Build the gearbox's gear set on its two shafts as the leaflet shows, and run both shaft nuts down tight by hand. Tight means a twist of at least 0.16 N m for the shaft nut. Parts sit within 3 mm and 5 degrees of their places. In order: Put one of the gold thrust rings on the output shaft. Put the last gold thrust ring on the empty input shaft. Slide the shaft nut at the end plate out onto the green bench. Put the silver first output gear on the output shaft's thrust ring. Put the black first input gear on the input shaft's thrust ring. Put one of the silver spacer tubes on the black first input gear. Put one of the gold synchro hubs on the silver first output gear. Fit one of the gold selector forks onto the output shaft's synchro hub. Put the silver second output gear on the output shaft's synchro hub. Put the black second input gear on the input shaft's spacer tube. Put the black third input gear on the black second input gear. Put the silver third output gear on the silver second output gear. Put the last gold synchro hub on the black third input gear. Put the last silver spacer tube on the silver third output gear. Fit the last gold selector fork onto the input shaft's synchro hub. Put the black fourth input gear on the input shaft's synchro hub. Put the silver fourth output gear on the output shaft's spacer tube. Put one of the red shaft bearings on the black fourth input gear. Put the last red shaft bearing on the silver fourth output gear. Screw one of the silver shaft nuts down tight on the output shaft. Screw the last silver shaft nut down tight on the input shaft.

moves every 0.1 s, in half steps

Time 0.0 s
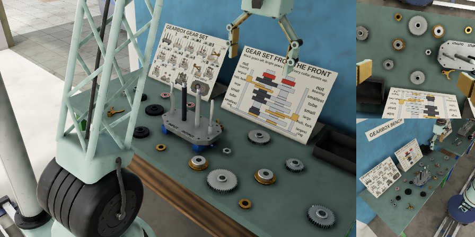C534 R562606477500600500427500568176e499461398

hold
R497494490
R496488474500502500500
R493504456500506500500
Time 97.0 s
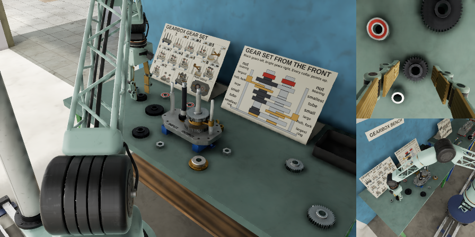C534 R455694594500600500432500426075e458541497

R500526500
R500512500
hold
hold
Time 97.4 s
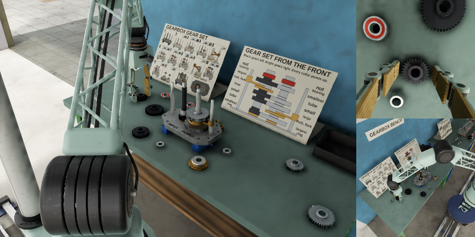C534 R455696594500600500432500426075e458543498

R500498500500502500469
hold
R500500500500500500500
hold
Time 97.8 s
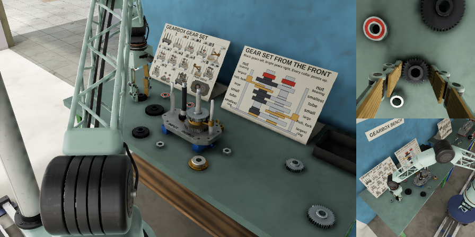C534 R455696594500600500432500427056e458543498

hold
hold
hold
hold
R502482498
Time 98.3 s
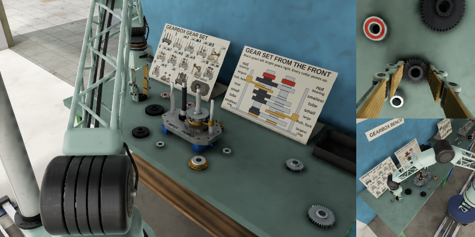C534 R455696594500600500432500427054e458543498

R506460494
R515434481
R524422468
R537418451
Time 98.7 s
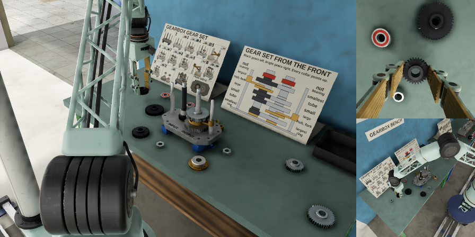C534 R458683589500600502432501427054e459533492

R544422441
R550428434
R552430432
R551432430
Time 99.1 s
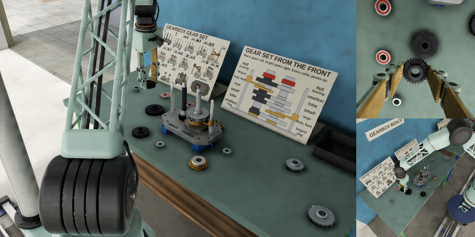C534 R469668575500600502432502427054e465515480

R553432430
R553430430
R552432432
R552434432
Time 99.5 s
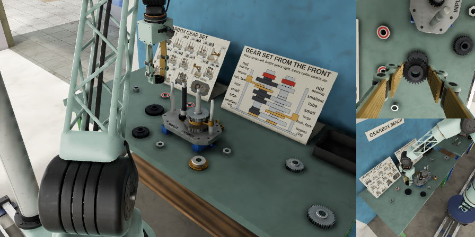C534 R479654560500600502432501427054e471499467

R552432432
R553432430
R553436430
R557442426
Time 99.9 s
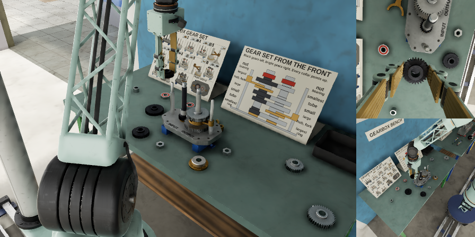C534 R490641546500600502432501427054e476487453

R559450426
R559466424
R555480428
R546496439
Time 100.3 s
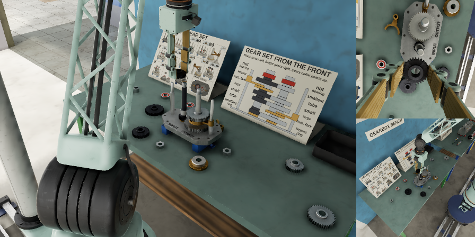C534 R502635530499600502432501427054e482478440

R537502451
R524506468
R515506483
R508504493
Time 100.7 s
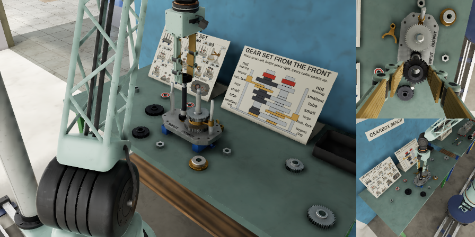C534 R507636525500600500432500427054e484476436

hold
hold
hold
R500514500
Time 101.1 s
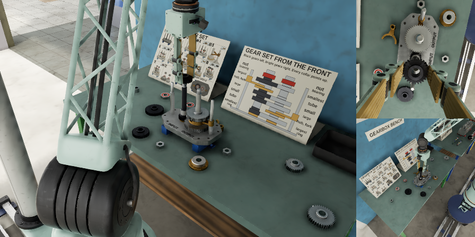C534 R507636525500600500432500427054e484476437

R500526500
R500534500
R500534500
R500542500
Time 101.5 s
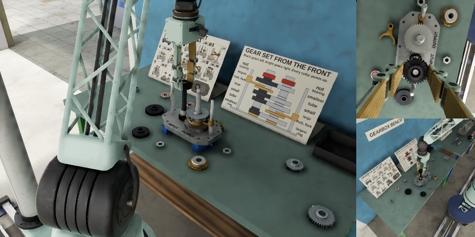C534 R507644524500600500432500427054e485479440

R500554500
R500570500
R500584500
R500578500
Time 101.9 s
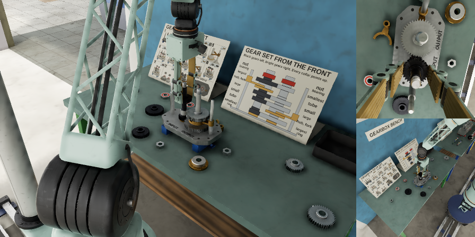C534 R507660524500600499432500427054e487485449

R500562500
R500540500
R500524500
R500510500
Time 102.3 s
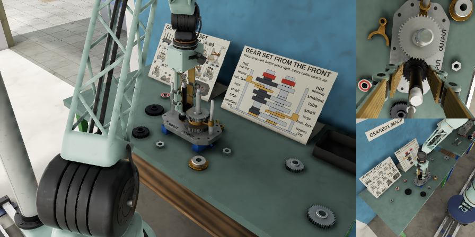C534 R507668525500600500432500427054e489490455

R500502500
hold
hold
R500500500500500500514
R500500500500500500513
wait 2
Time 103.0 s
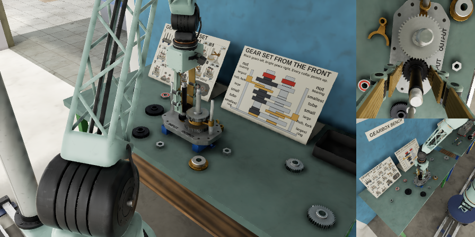C534 R507668525500600500432500427066e489490455

hold
hold
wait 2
R500480500
R500454500
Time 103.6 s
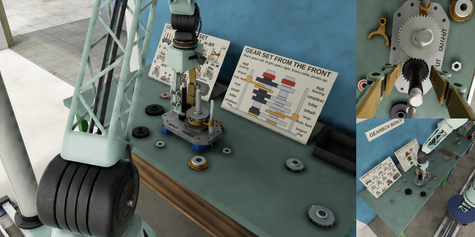C534 R507667525500600500432500427067e489490454

R500422500
R498406500
R490394499
R476392498498500500520
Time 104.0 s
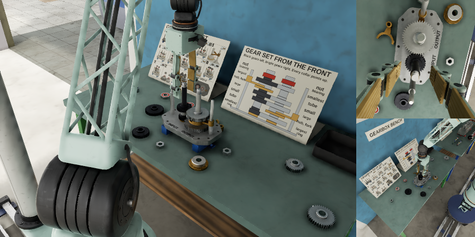C534 R506648524500600501432501427067e485480443

R446418496
R415452494
R397496493
R393528491
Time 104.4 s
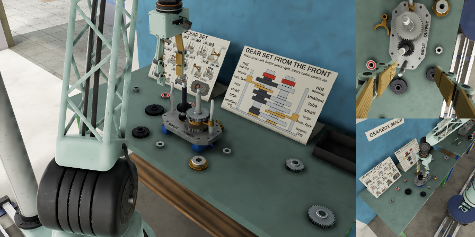C534 R491637523501600500432501427087e476474435

R397554491
R405568490
R417580492
R427592493
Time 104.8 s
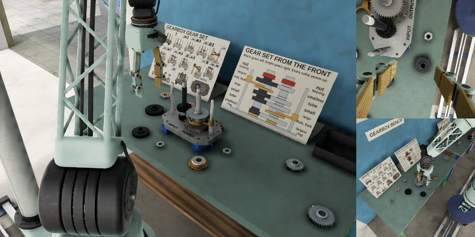C534 R471650521502600500432501427087e466478442

R444604496
R462610497
R480610497502500504500
R492604499
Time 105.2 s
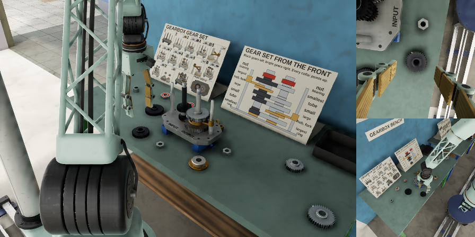C534 R462672521501600499432500427087e462489457

R498590498
R500572500
R502548500
R502528500
